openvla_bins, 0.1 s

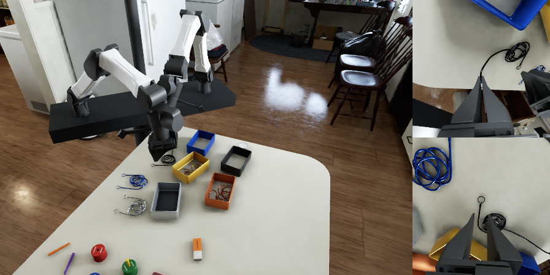R -187 72 978, 12 80 60, -6 -59 80, 22. L -146 -28 1071, -37 89 28, 21 38 -90, 2. Camera 679, 2 -81 -59

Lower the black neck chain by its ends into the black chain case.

127 133 132 128 128 128 75 128 128 128 128 128 128 0
